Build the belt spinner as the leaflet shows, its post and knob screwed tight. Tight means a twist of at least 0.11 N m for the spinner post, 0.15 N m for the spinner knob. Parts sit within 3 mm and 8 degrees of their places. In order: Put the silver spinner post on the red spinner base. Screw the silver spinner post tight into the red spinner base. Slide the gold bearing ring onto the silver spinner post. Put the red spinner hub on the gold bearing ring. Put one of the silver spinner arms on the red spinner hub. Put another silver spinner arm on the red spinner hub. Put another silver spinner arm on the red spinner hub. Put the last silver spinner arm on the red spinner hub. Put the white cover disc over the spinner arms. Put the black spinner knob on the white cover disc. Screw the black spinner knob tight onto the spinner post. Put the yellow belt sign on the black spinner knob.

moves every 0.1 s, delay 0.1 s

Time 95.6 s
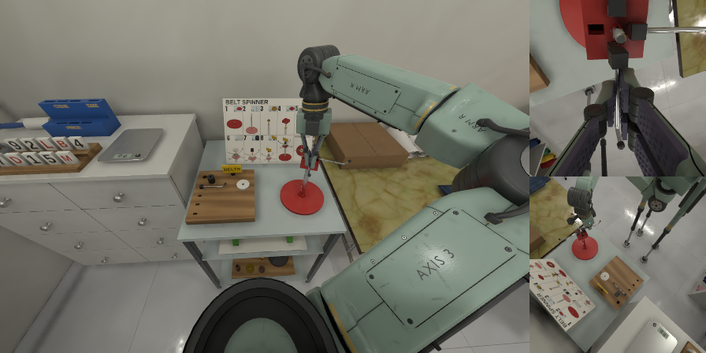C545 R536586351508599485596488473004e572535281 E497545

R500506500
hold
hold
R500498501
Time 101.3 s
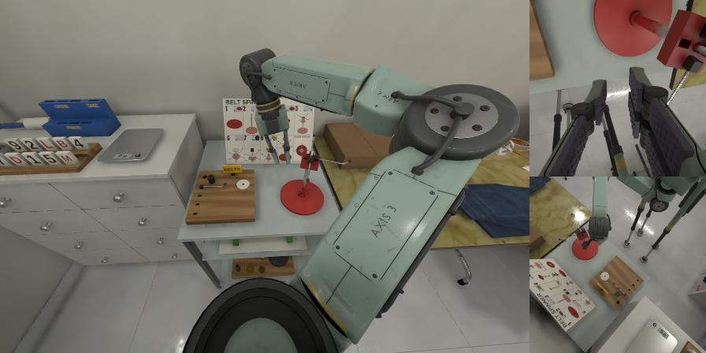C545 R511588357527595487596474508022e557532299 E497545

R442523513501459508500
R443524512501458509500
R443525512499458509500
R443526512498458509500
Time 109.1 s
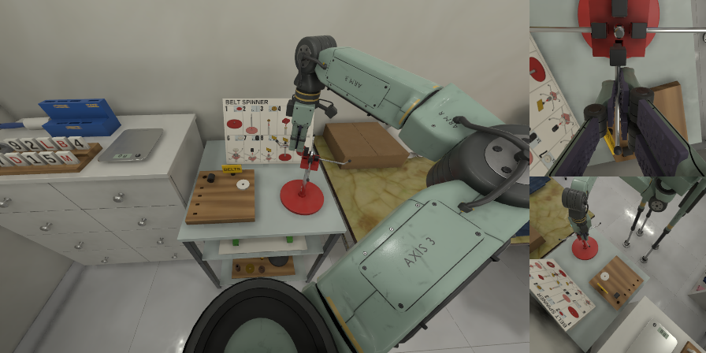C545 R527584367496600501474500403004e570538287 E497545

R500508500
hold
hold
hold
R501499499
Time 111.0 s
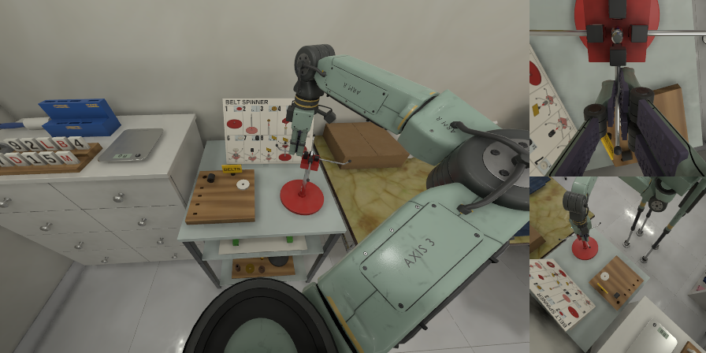C545 R527588366496600500474500403004e571540287 E497545

R500507500
R500504500
R500502500500500500513
hold
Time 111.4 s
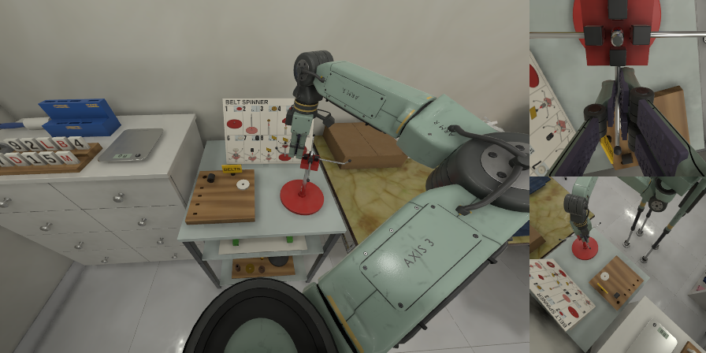C545 R527590366496600500474500403004e572541287 E497545

R501500500
hold
R500499500
hold
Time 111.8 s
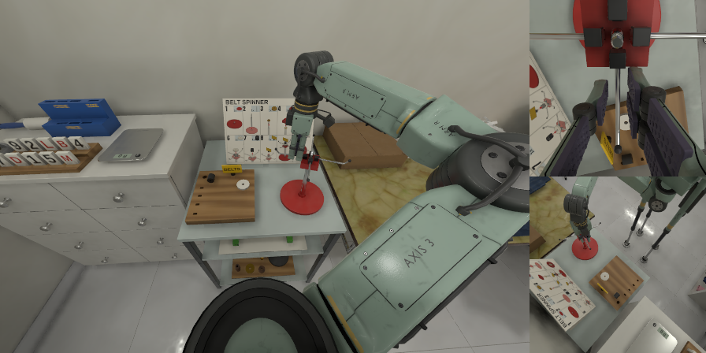C545 R527591366496600500474499403019e572541287 E497545

hold
R500488500
R499475500
R490467501500496500500
R478467503500491500500
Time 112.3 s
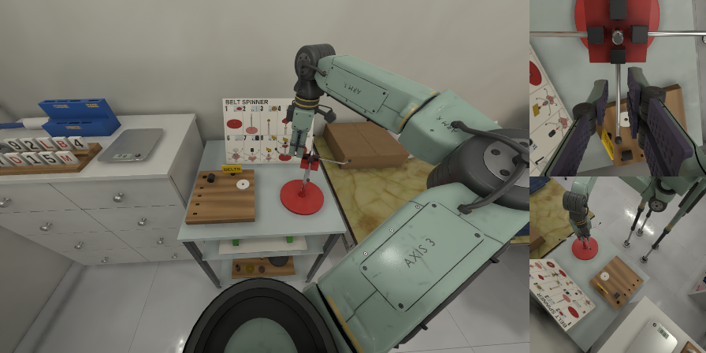C546 R527586366496600501474500403019e571539287 E497545

R461478506500485499500
R447492508500480499540
R442509509500474499540e477508536
R442522509500470499540
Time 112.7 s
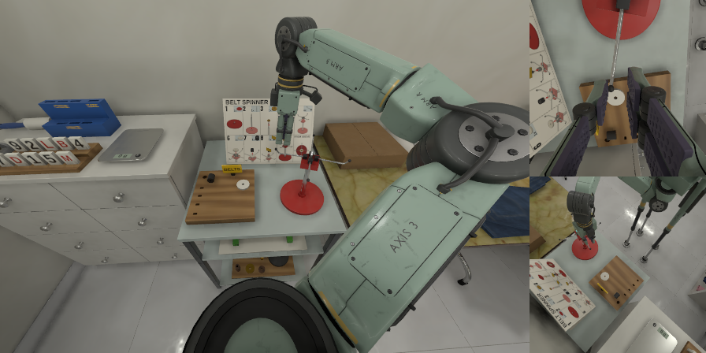C545 R513576369497600500493500400019e563535295 E497545

R447535507500468500540
R453542506501467500538
R462550505501467500500
R467555505501468499500
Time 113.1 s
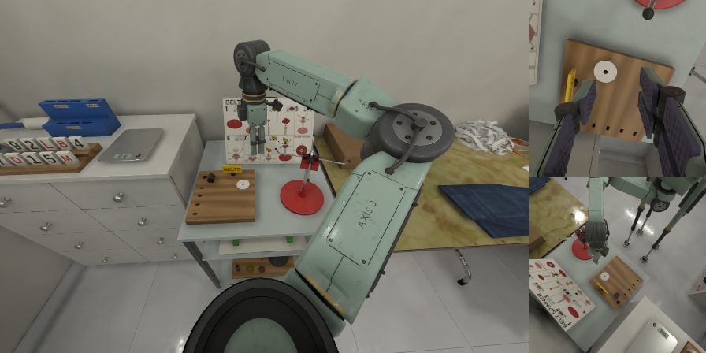C545 R491589372499600499537499407047e554542309 E497545

R476560504501471500500
R482560503501474500500
R490556501501480500500
R494551500501485500500
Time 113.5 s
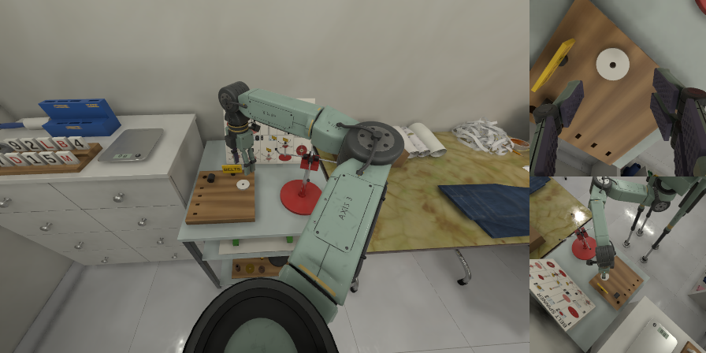C546 R480613373500600499572499431068e550555318 E497545

R498538500501492500500
R500526500
R501513500
hold
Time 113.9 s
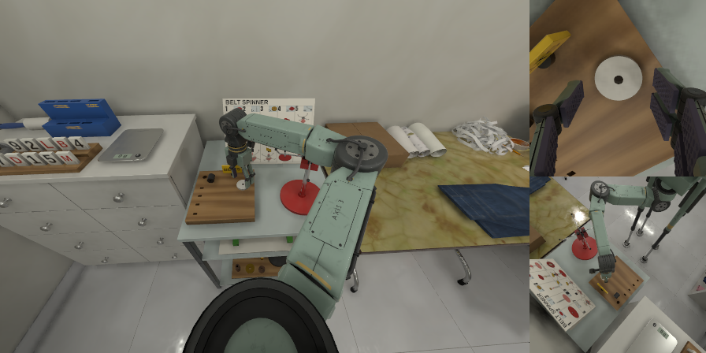C545 R478630373501600500582499442068e550563320 E497545

hold
hold
R500504500
R500509500e501509501
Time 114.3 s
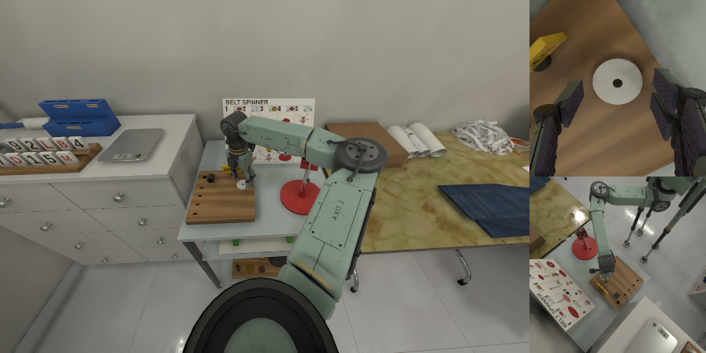C545 R478631373500600500581500442068e550564320 E497545

R500511500e501510501
R500509500
R500505500
hold
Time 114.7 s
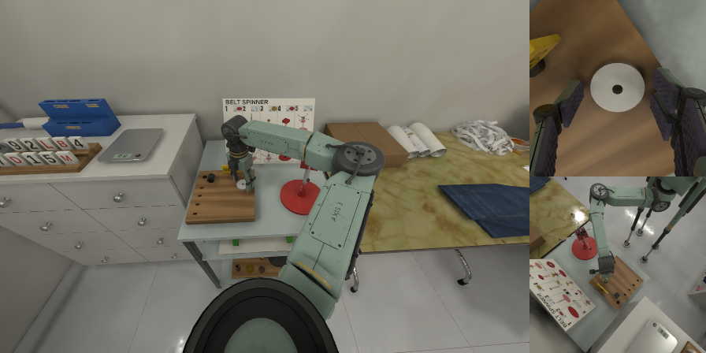C545 R478635373500600500581500442068e551566320 E497545

hold
R500500500500500500460
R500500500500500500460
R500500500500500500460
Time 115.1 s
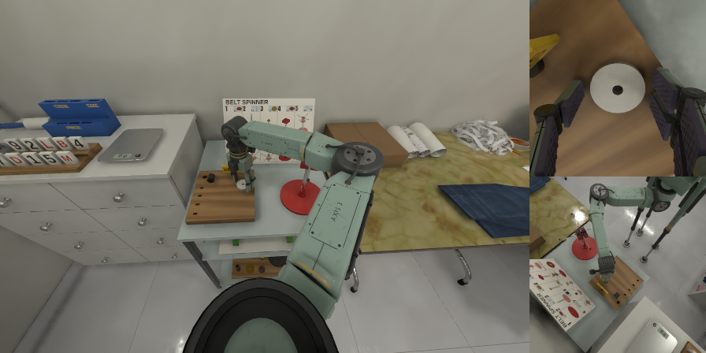C545 R478635373500600500581500442065e551567320 E497545

R500500500500500500460
R500500500500500500460
R500500500500500500490
R500500500500500500490
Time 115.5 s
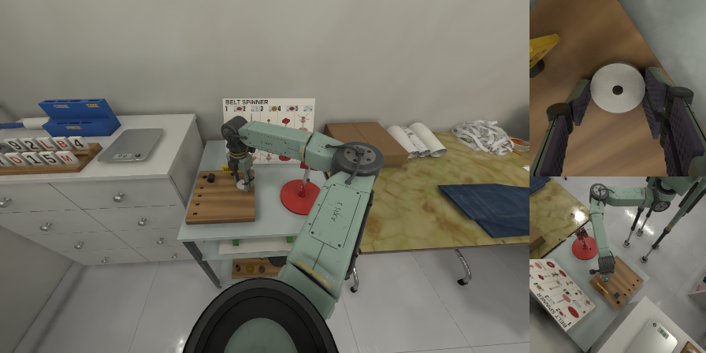C545 R478635373500600500581500442052e551567320 E497545

R500500500500500500490
hold
hold
R500490500
R501479500500498500500
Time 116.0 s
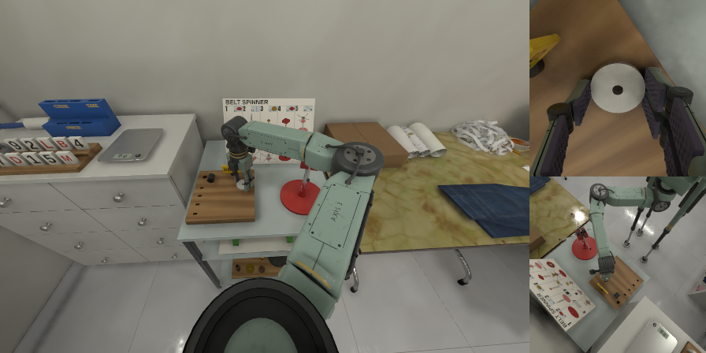C545 R478635373500600500581500442052e551567320 E497545

R502464500500494500500
R503453499500490500500
R507443499500485500500
R511438498499481500500
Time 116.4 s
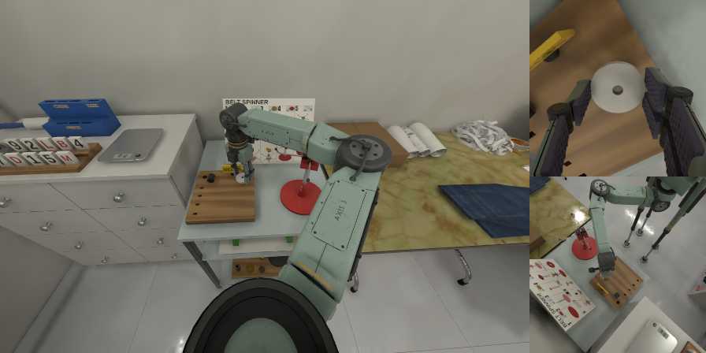C546 R479622373500600500586500448052e551560319 E497545

R517437497499477500500
R523439496499474500500
R531442495500471500500
R537447494500470500500
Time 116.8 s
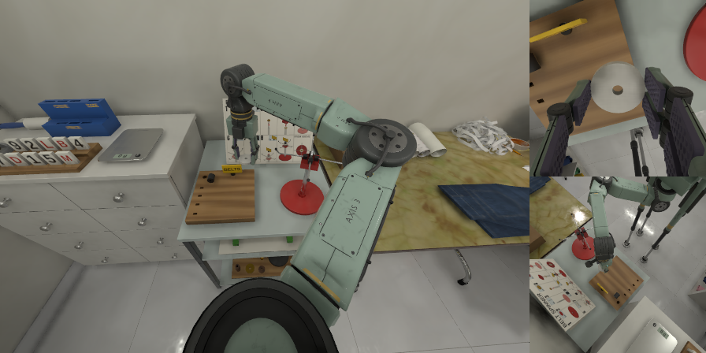C546 R486596372500600500597500478052e553550314 E497545

R544455493499470500500
R551460492499470499500
R556470491500472499500e521492474
R560478491500474499500e523492469
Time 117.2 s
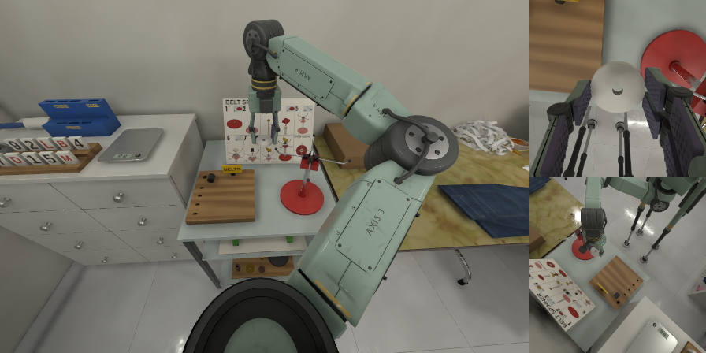C545 R503576369500600500598500521052e560545306 E497545

R563488490499476500500e524495467
R563497490499479500500e523496466
R554509491500485499500e521503471
R541516493500490499500e517510479
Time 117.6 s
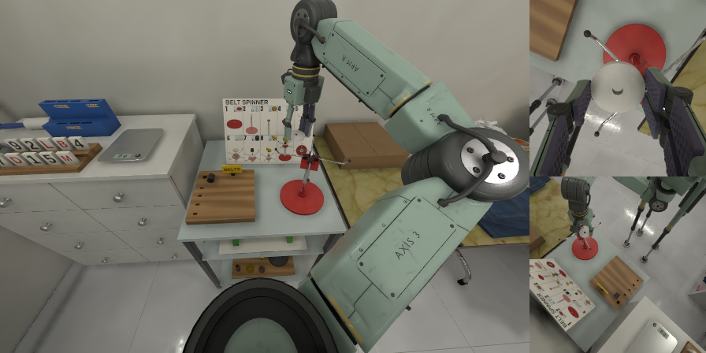C545 R528570365499600500585501552052e570543292 E497545

R522520496500494499500
R509519499
R501512500500499500500
hold
